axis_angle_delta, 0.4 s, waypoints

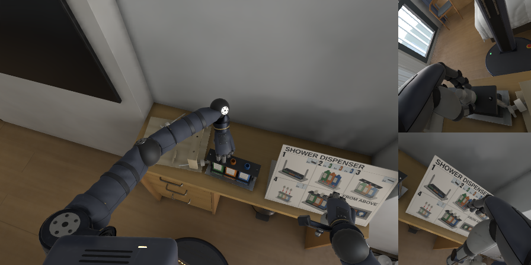R 430 -350 1143, 0 0 -100, 100 0 0, 96, tips 15 -12 123, 21 106 124, 4 106 125, -13 107 122, -28 104 102. L 545 41 988, 0 0 -100, 84 54 0, 26, tips 15 -24 125, 24 -65 126, 6 -65 126, -10 -40 66, -22 -39 59. Base. Camera 157 -108 1995, 40 24 -89, 42 -90 -6

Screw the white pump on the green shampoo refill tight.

right position: 0.0 0.0 0.0
left position: 0.0 0.0 0.2; rotation: -0.21 -0.49 -0.84 0.1; gripper: 0.9; thumb: 0.1 -1.6 -0.4; index: -0.2 0.6 -0.2; middle: 0.0 0.7 -0.3; ring: 0.0 0.0 -0.3; little: 0.1 0.0 -0.2
base: 0.1 0.0 0.0
